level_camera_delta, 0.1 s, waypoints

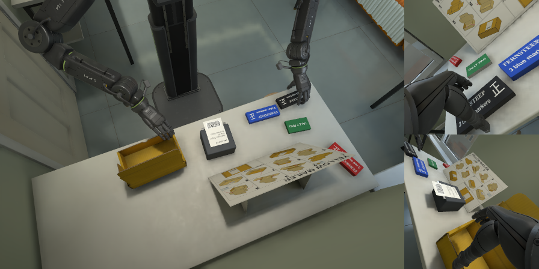R -149 848 384, 14 98 -11, 77 -17 -62, 81, tips 13 -10 103, 18 89 104, 3 90 105, -10 90 102, -24 88 86. L 414 940 583, 1 100 -3, -41 4 91, 78, tips 13 6 105, 17 -84 106, 3 -85 105, -10 -86 102, -23 -83 88. Base. Camera 1740, 0 92 39, 100 0 0

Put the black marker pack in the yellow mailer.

R499500500500499500499t500500500i500500500m501500500r500499500l500500500 L498528500500501500499t500499500i500499500m500500500r500499500l500499499 B500500500
